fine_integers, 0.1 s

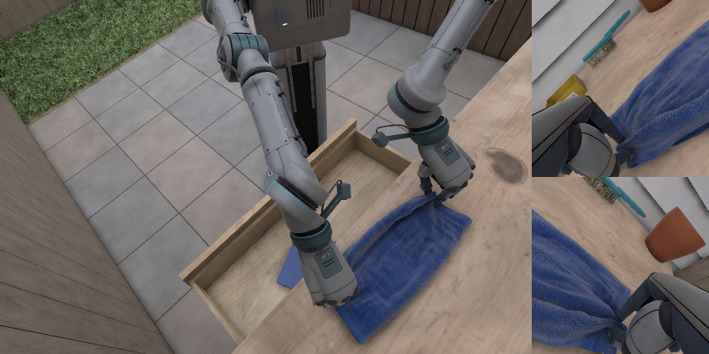R 790 -78 191, 4 -12 -99, 93 37 0, 0, tips 15 39 121, 16 59 122, 7 33 70, -8 28 64, -17 31 57. L 639 162 190, 1 1 -100, -89 -46 -1, 0, tips 17 -40 121, 16 -60 122, 7 -32 70, -8 -28 64, -17 -31 56. Camera 938 -114 799, -57 -8 -82, 12 98 -17
79021,-7834,19103,17099,25142,-1110,0,1525,3918,12058,1622,5887,12163,676,3251,7021,-759,2835,6393,-1720,3060,5679,63885,16193,18954,-26707,16315,-59,0,1652,-3973,12086,1607,-6024,12189,686,-3230,6996,-790,-2843,6424,-1685,-3095,5639

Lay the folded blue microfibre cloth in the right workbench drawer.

79064,-7964,20503,17085,25121,-1118,0,1824,5799,11166,2022,3665,11358,672,3250,7007,-779,2836,6276,-1669,3062,5748,63884,16199,20454,-26702,16302,-64,0,1818,-5832,11246,2018,-3809,11367,684,-3224,6971,-824,-2857,6353,-1617,-3099,5703
